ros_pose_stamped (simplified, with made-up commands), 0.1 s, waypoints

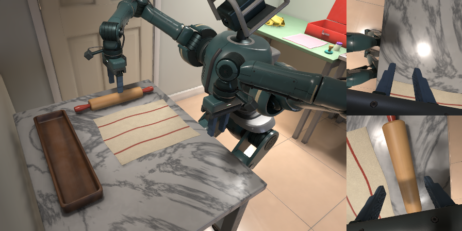R 451 -200 87, 0 0 -100, 2 -100 0, 72. L 298 219 111, 1 0 -100, 100 -1 1, 32. Base. Camera 748 624 595, -46 -65 -60, -84 54 6
right_pose: {position: {x: 0.4509, y: -0.1998, z: 0.0867}, orientation: {x: 1.000, y: 0.008, z: -0.002, w: 0.000}}
right_gripper: {position: 0.0720}
left_pose: {position: {x: 0.2982, y: 0.2190, z: 0.1105}, orientation: {x: 0.709, y: 0.705, z: 0.003, w: 0.003}}
left_gripper: {position: 0.0324}
base: {forward: 0.0000, left: 0.0000, turn_left: 0.000}

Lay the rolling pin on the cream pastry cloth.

right_pose: {position: {x: 0.4510, y: -0.1998, z: 0.0479}, orientation: {x: 1.000, y: 0.008, z: -0.002, w: 0.001}}
left_pose: {position: {x: 0.2993, y: 0.2185, z: 0.1113}, orientation: {x: 0.714, y: 0.701, z: 0.004, w: 0.003}}
base: {forward: -0.0002, left: 0.0000, turn_left: 0.000}
